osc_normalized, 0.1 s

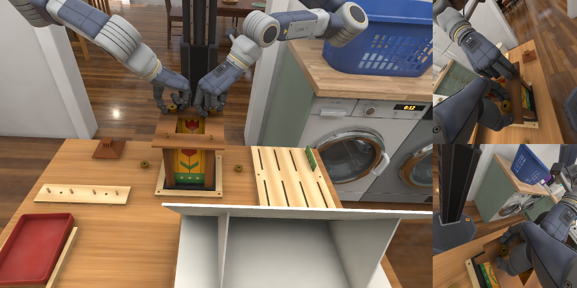R 393 -51 186, 0 0 -100, -57 82 0, 31, tips 15 24 124, 24 70 125, 7 70 125, -10 40 66, -21 39 59. L 392 58 187, 0 1 -100, -43 90 1, 31, tips 15 -24 125, 24 -70 126, 6 -70 125, -10 -40 66, -21 -39 60. Base. Camera 973 46 577, -74 4 -67, 0 100 6

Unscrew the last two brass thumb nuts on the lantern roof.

[0.000, 0.000, 0.000, 0.002, -0.005, -0.278, 0.35, 0.000, 0.000, 0.000, 0.000, 0.000, 0.000, 0.000, 0.000, 0.000, 0.000, 0.000, 0.000, 0.000, 0.000, 0.000, 0.000, 0.000, 0.000, 0.000, 0.003, -0.281, 0.34, 0.000, 0.000, 0.000, 0.000, 0.000, 0.000, 0.000, 0.000, 0.000, 0.000, 0.000, 0.000, 0.000, 0.000, 0.000, 0.000, 0.000, 0.000]
